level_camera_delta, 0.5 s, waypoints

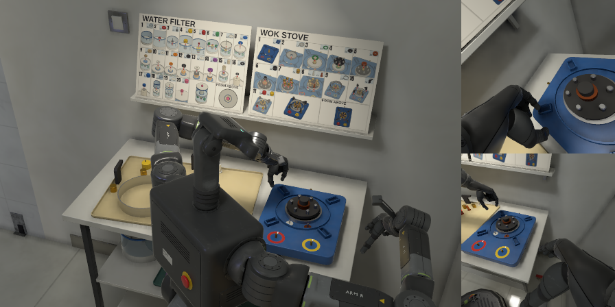R 410 1110 1199, -49 86 9, 36 11 92, 96, tips 15 -12 123, 21 106 124, 4 106 125, -13 107 122, -28 104 102. L 174 1176 1576, 2 100 -1, -72 0 -69, 24, tips 15 -20 124, 15 -74 126, 7 -43 74, -10 -40 64, -22 -39 59. Base. Camera 1309, 0 56 83, 100 0 0

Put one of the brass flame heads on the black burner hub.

R500499500 L346534627501442502501t500500500m500500500r500500502l500500500 B500500500
